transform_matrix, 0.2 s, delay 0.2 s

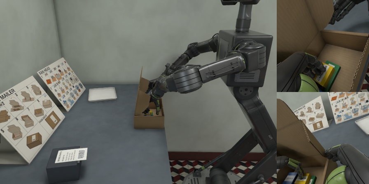R 459 -127 109, 1 90 -45, 100 0 3, 96, tips 15 -12 123, 20 110 122, 4 107 126, -12 107 122, -28 101 104. L 453 27 53, -13 -13 -98, -84 54 4, 50, tips 15 -14 124, 21 -79 125, 5 -79 124, -13 -79 121, -27 -81 109. Base. Camera 398 1140 605, 11 -93 -36, -99 -11 -2
right matrix: -0.024 1.000 0.009 0.459 0.446 0.003 0.895 -0.127 0.895 0.026 -0.446 0.109; gripper: 0.096; thumb: 0.015 -0.012 0.123; index: 0.020 0.110 0.122; middle: 0.004 0.107 0.126; ring: -0.012 0.107 0.122; little: -0.028 0.101 0.104
left matrix: -0.527 -0.840 -0.131 0.453 -0.830 0.542 -0.132 0.027 0.181 0.039 -0.983 0.053; gripper: 0.050; thumb: 0.015 -0.014 0.124; index: 0.021 -0.079 0.125; middle: 0.005 -0.079 0.124; ring: -0.013 -0.079 0.121; little: -0.027 -0.081 0.109
base: 0.000 0.000 0.000

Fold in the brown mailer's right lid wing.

right matrix: -0.041 0.998 0.050 0.451 0.532 -0.020 0.847 -0.108 0.846 0.061 -0.530 0.114; index: 0.021 0.102 0.126; middle: 0.004 0.105 0.126; little: -0.029 0.105 0.102
left matrix: -0.516 -0.836 -0.187 0.445 -0.833 0.541 -0.118 0.030 0.199 0.095 -0.975 0.033; gripper: 0.060; thumb: 0.015 -0.015 0.124; index: 0.021 -0.079 0.126; middle: 0.005 -0.097 0.128; ring: -0.013 -0.082 0.123
